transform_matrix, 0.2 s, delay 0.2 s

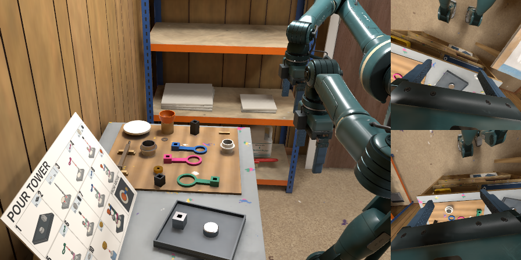R 311 -277 233, 0 0 -100, 0 100 0, 110. L 352 6 222, 0 0 -100, 0 100 0, 110. Base. Camera 712 818 754, -9 -87 -49, -100 9 1
right matrix: -1.000 0.001 0.001 0.311 0.001 1.000 0.001 -0.277 -0.001 0.001 -1.000 0.233; gripper: 0.110
left matrix: -1.000 0.000 0.000 0.352 0.000 1.000 0.000 0.006 0.000 0.000 -1.000 0.222; gripper: 0.110
base: 0.000 0.000 0.000

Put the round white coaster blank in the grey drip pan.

base: 0.004 -0.001 0.018
